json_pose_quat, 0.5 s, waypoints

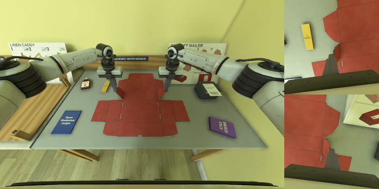R 605 -162 70, 0 0 -100, 0 -100 0, 0. L 606 182 70, 0 1 -100, 0 -100 -1, 0. Base. Head 0 48. Camera 148 0 527, 67 0 -74, 0 -100 0
{"right": {"position": [0.605, -0.162, 0.070], "rotation": [0.002, 1.000, -0.001, 0.002], "gripper": 0.000}, "left": {"position": [0.606, 0.182, 0.070], "rotation": [0.004, -1.000, 0.000, 0.000], "gripper": 0.000}, "base": [0.000, 0.000, 0.000], "head": [-0.001, 0.837]}

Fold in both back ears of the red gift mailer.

{"right": {"position": [0.605, -0.106, 0.074], "rotation": [-0.047, 0.999, -0.001, 0.001]}, "left": {"position": [0.606, 0.126, 0.075], "rotation": [-0.046, -0.999, 0.000, 0.000]}, "head": [-0.002, 0.837]}
